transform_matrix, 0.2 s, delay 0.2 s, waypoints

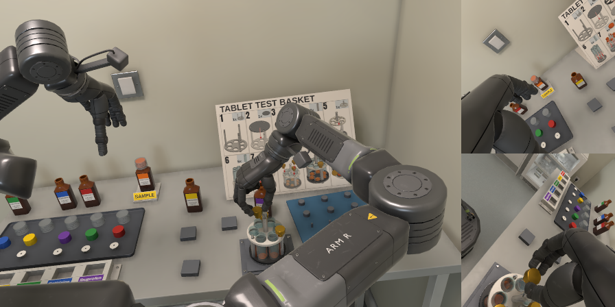R 460 -282 174, 0 0 -100, -13 99 0, 17, tips 15 30 125, 24 63 125, 6 62 125, -10 41 57, -22 41 51. L 437 -12 406, 0 0 -100, -100 0 0, 96, tips 15 12 123, 21 -106 124, 4 -106 125, -13 -107 122, -28 -104 102. Base. Camera -198 -300 721, 85 8 -51, 2 -99 -11
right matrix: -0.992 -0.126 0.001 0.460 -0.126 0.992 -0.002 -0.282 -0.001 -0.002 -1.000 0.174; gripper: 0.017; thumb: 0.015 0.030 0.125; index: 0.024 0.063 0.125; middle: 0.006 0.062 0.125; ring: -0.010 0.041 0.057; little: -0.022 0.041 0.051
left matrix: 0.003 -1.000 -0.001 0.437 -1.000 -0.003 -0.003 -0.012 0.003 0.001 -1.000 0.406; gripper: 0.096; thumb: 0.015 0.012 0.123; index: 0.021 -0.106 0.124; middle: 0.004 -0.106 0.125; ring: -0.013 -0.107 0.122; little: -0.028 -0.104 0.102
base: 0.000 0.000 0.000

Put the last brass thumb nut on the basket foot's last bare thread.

right matrix: -0.993 -0.119 0.001 0.458 -0.119 0.993 0.001 -0.265 -0.001 0.001 -1.000 0.127; gripper: 0.003; thumb: 0.016 0.040 0.122; index: 0.023 0.059 0.124; middle: 0.006 0.055 0.123; ring: -0.010 0.043 0.056; little: -0.021 0.040 0.052
left matrix: 0.002 -1.000 -0.001 0.437 -1.000 -0.002 -0.001 -0.013 0.001 0.001 -1.000 0.407
